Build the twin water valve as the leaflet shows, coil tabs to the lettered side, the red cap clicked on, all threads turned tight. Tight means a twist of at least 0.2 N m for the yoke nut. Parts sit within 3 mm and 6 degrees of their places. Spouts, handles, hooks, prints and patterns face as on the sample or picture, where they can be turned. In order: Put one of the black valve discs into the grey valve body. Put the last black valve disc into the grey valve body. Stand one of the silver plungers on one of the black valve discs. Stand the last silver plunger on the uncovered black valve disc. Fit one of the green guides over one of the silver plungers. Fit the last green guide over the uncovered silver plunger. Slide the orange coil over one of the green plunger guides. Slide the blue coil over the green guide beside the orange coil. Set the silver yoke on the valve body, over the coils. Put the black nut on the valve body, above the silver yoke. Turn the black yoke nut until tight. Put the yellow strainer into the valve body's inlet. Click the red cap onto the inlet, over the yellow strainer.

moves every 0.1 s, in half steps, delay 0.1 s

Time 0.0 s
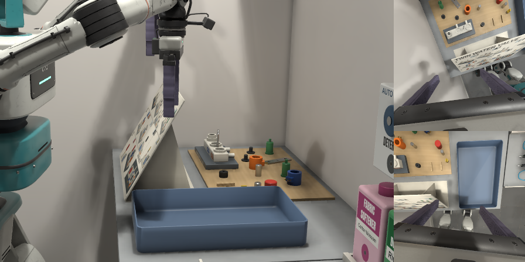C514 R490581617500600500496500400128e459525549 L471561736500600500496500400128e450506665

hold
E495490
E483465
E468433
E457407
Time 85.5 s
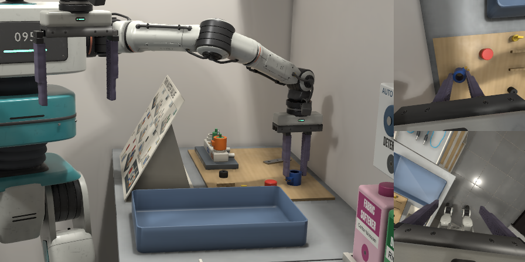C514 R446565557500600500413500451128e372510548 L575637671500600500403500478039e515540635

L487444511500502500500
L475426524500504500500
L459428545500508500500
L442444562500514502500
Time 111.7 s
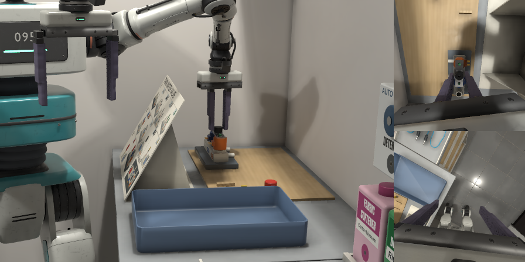C514 R446565557500600500413500451128e372510548 L523617719500600500409500459034e516515653

L500500500500396500500
L500500500500396500500
L500500500500396500500
L500500500500396500500
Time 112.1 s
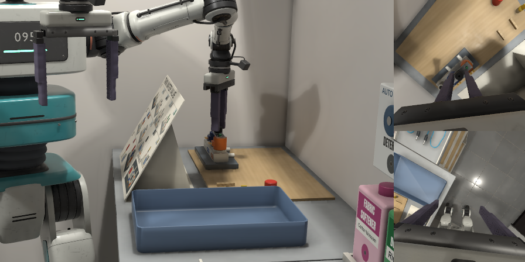C514 R446565557500600500413500451128e372510548 L523617719500600500465500406034e517519650

L500500500500396500500
L500502500500396500500
L500502500500396500500
L500500500500398500467
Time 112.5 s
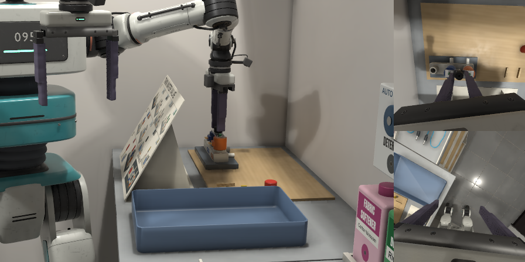C514 R446565557500600500413500451128e372510548 L523617719500600500533500405034e518523649

L500500500500410500500
L500500500500426500500
L500500498500456500500
L500500500500490500500
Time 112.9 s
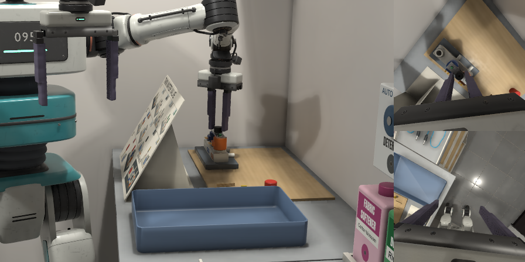C514 R446565557500600500413500451128e372510548 L523617719500600500590500456034e518526648

L500500500500530500500
L500500500500562500500
L500500500498584500500
L502500500498596500500
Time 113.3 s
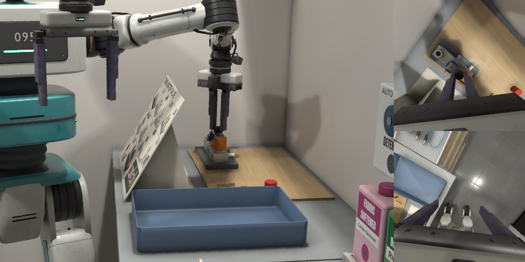C514 R446565557500600500413500451128e372510548 L523617719500600500581500441024e518525648

L502500500500602500500
L502500500500604500500e496480508
L502500500498604500500
L502500500500604500500
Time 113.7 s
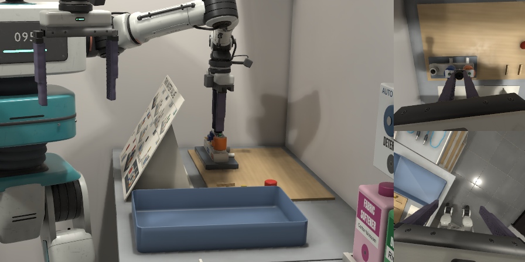C514 R446565557500600500413500451128e372510548 L522617719499600500518500402024e518522650

L502500498500604498500
L502500498498604500500
L502498498498604500500
L502498498498604500500
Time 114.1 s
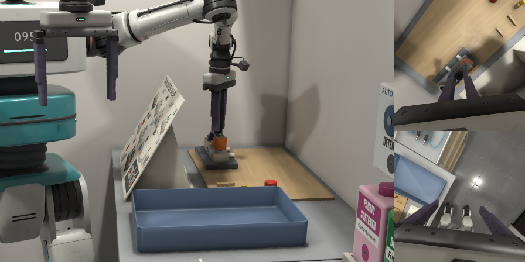C514 R446565557500600500413500451128e372510548 L522617719499600500443500418024e517518651

L502498498498604500500
L502498498498604500500
L500498496498604500500
L500498496498604500500
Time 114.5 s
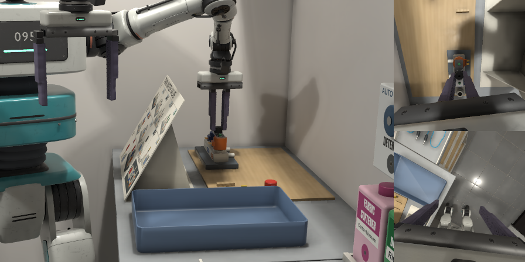C514 R446565557500600500413500451128e372510548 L523617719500600500402500483024e516514653

L500498496498604500500
L500498496498604500500
L500498496498604502500e489472521
L498498496498604502500
